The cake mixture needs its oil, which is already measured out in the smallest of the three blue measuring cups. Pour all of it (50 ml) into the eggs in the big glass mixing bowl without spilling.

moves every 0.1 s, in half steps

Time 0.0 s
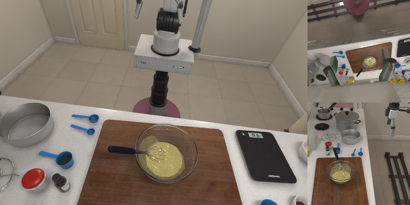C546 R510554398500600500599500489126e535485524

R500500500500500500460
R496502496500496502460
R489506489502492504460
R479514476505484507460
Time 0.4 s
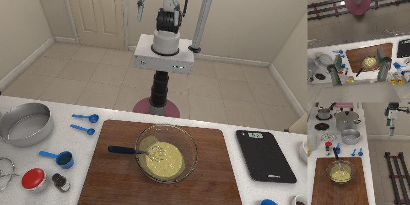C546 R509555397499600501600501492100e535485523

R467522461507476511462
R460530450510468517500
R453536445512464519500
R453538443512462521500
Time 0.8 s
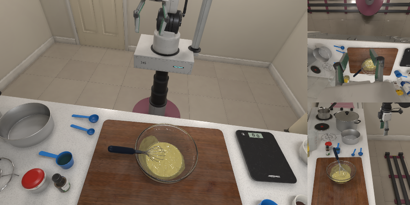C546 R502560389489599506599511512069e532484512

R451540441512460521500
R453542441510460521500
R453544441510460521500
R455544443512460521500
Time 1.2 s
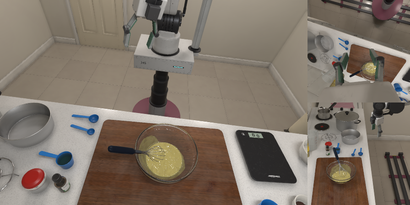C546 R493568378475596508591520536069e530484498

R455544443512460521500
R455548443512460521500
R455550445510460521500
R455550445510460521500
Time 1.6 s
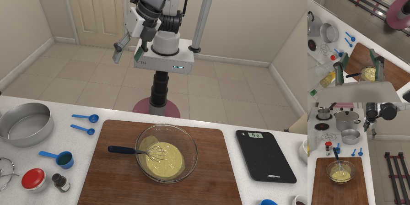C546 R486575370463592508578526557069e528486486

R457548444512460519500
R457550444512460519500
R460552446512460521500
R460552446510458521500
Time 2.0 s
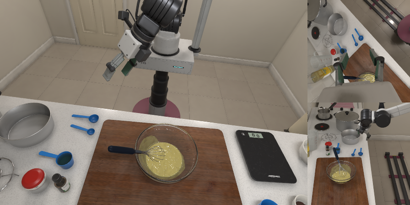C546 R478586359449586504556529578069e527489475

R460552446510458521500
R460554446510460521500
R460556448510460521500
R460556448512460519500
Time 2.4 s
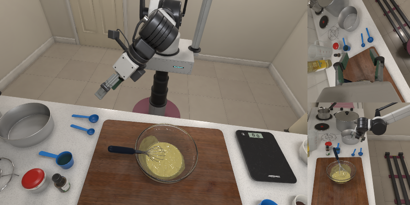C546 R470595349439579496531529591069e526493466

R460556450512460519500
R460556450512460519500
R460556450510460521500
R460556450510460521500
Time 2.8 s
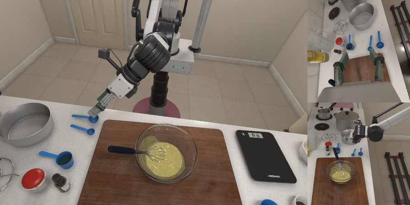C546 R463605341432572486504523597069e523498456

R460558452510460521500
R460560452512460519500
R461560454512458519500
R459560454512458519500
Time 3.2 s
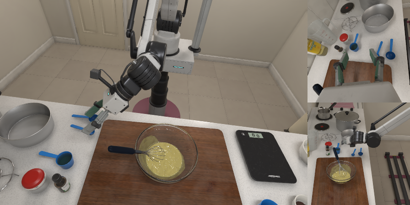C546 R456616332429565474478515596069e520504447

R459560456510460519500
R459560458510462519500
R459558462510462519500
R465548472510468515500
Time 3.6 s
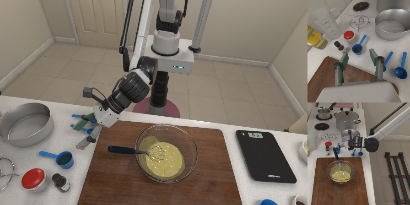C546 R448626325429559461455504589069e515510439

R474534481507476511500
R486520487505486506500
R493510495
R498504498500498500500
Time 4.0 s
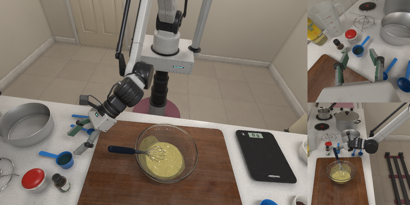C546 R446630323430558457447500585069e512514436

hold
hold
R500502500
R498510496
R493522491
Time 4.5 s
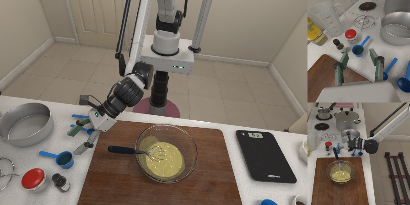C546 R446631323430557457447500585069e512514436

R484542480
R475558475
R467564472
R463560472
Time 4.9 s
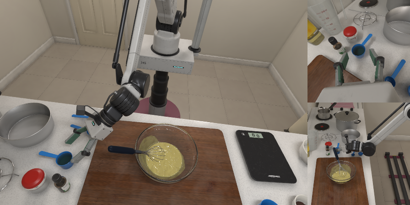C546 R442639319430557457447500585069e509521430

R465548478
R472538481
R480528486
R487520491
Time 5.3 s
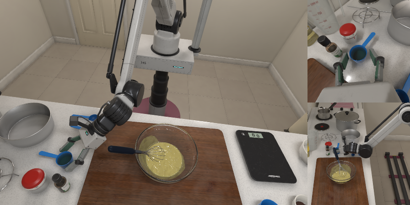C546 R436647315430557457447500585069e505528425

R491512495
hold
hold
hold
R500500500500500500472
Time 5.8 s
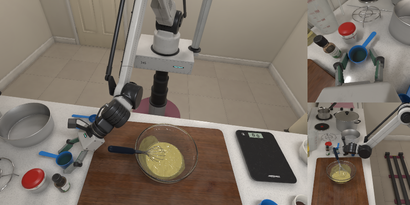C546 R435648315430557457447500585069e505530424

hold
hold
hold
hold
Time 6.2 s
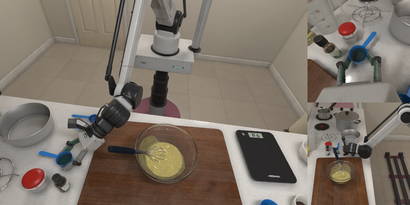C546 R435648315430557457447500585047e505530424

hold
R500498500500500500493
R500490500
R500478502
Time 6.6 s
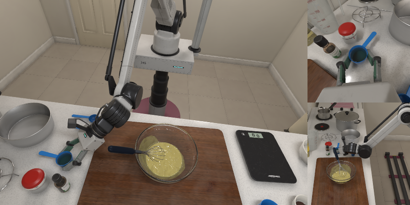C546 R435648315430558457447500585047e505529424

R505460506
R509442509
R520424518500504500500
R533412528500510500500
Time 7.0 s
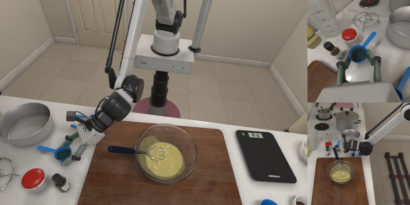C546 R437639316430558457448500585047e507523429

R553410538500516502500
R567416543500518502500
R580428545500520502500
R589440542500520500500
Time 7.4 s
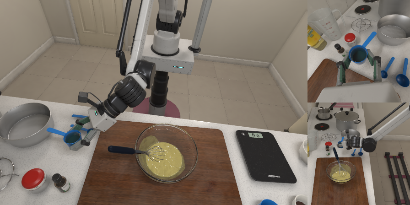C546 R447624323426558464456500590047e515512438

R599450539500520500500
R606460532500520500500
R612466526500520502500
R615472519500520502500
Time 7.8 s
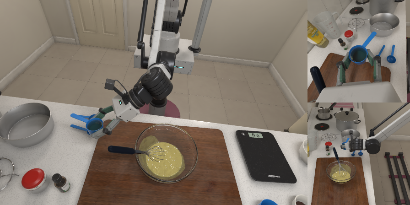C546 R466616329423558473467500594047e525506443

R616478513500520500500
R618484507500520500500
R619488499500520500500
R620492490502520500500
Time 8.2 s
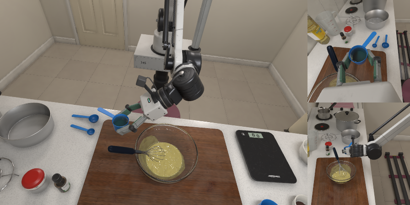C546 R486612331420557482479500598047e534506442

R619494482502520500500
R616498475500520500500
R615500467500520500500
R612502459500520500500
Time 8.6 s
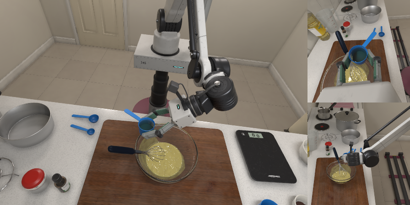C546 R507612327418557492491500600047e543512437

R605502452500520500500
R597504447500518500500
R579506451500516500500
R563506455500512500500
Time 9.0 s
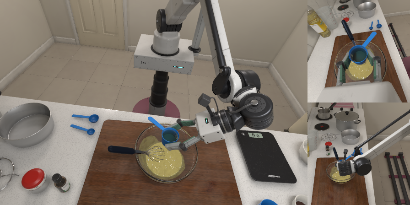C546 R523612319418557501501500600047e551523427

R542504465500508500500
R529502473500506500500
hold
R507500493
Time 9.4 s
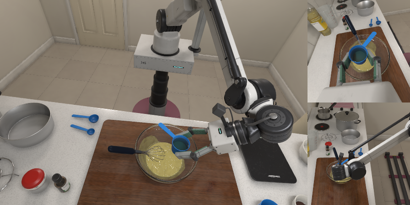C546 R531613313418557506507500600047e554529422

hold
hold
hold
hold
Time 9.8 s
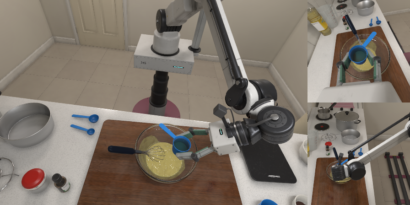C546 R531613312418557506507500600047e554530422

hold
hold
hold
R500500500500500498500
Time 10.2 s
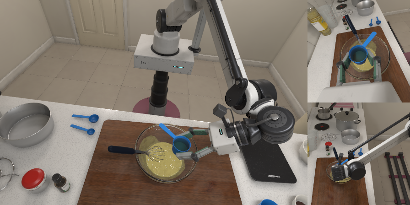C546 R531613312418557506507500600047e554529422

R500502500501500494500
R502504500501502488500
R504508500502504480500
R506510501503506472500
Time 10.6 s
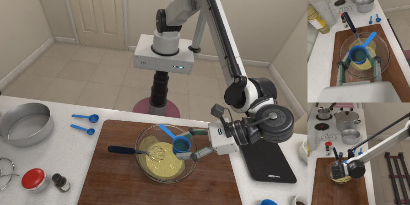C546 R531613312422562507508499600047e553529423

R506512501502506466500
R504510504502506462500
R504510504501508460500
R504506504501508460500
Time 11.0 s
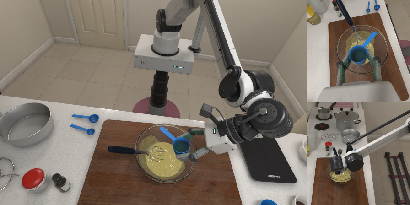C546 R532615313438577510511496599047e549526424

R504506504501508460500
R504504504499506460500
R502502504499506460500
R502500502499506460500
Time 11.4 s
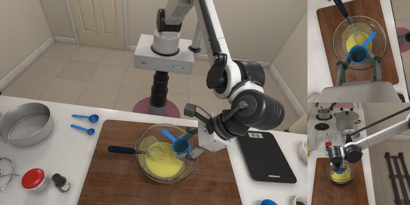C546 R533616313458590513514493599047e543523426

R500498500499508460500
R500496498499508460500
R498494498497508460500
R498494498497506460500
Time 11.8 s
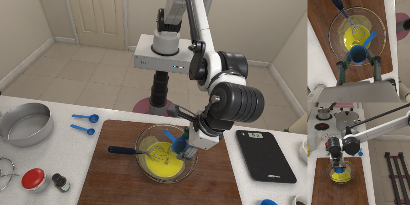C546 R533616313482597513516490598047e537521427

R496494498497506460500
R496492498497506460500
R494490499498508462500
R496490498496508462500
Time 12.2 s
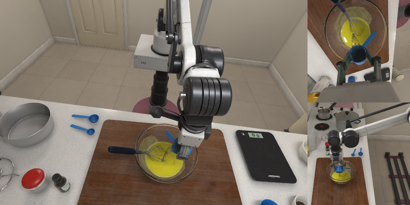C546 R532615313503599512517488598047e531519428

R494490499495508460500
R494490499495508460500
R492490499495506460500
R494492501495506460500
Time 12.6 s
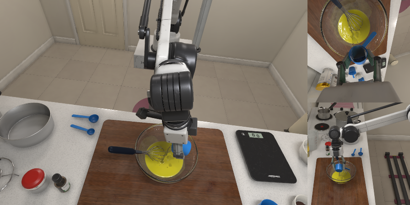C546 R531613313529595508519486597047e525518429

R492494501493506460500
R492494501493508460500
R490492499493508458500
R492492499493508457500
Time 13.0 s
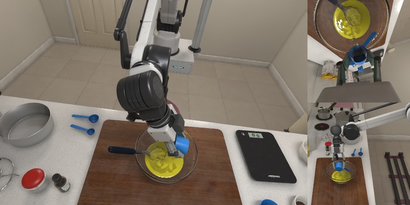C546 R530612313551586503520485597047e519519430

R488494499491508457500
R488494501491508457500
R488494503491508457500
R490496501491508459500
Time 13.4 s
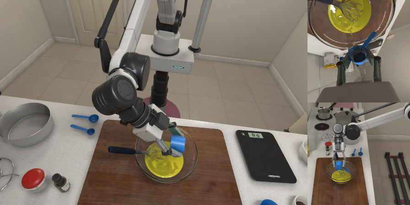C546 R528611313572570495521486597047e512520430

R492496501492506467500
R494498501495504476500
hold
R498500500
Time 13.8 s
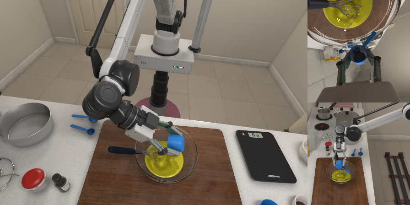C546 R527610313582557490521486597047e508522429

hold
hold
hold
hold
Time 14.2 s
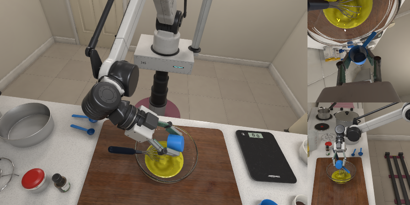C546 R527610313582557490521486597047e508523429

hold
hold
hold
hold
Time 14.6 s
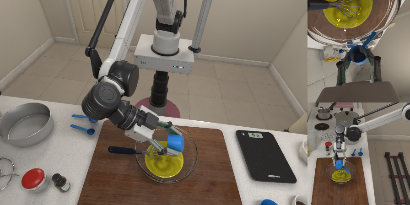C546 R527610313582557490521486597047e508523429

hold
hold
hold
hold
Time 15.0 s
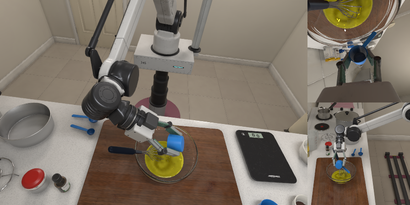C546 R527610313582557490521486597047e508523429

hold
hold
hold
hold
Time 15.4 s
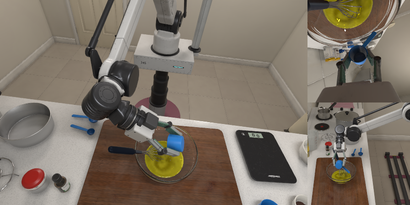C546 R527610313582557490521486597047e508523429

hold
hold
hold
hold
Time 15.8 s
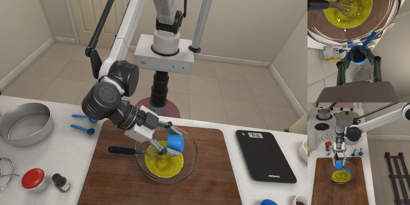C546 R527610313582557490521486597047e508523429

hold
hold
hold
hold
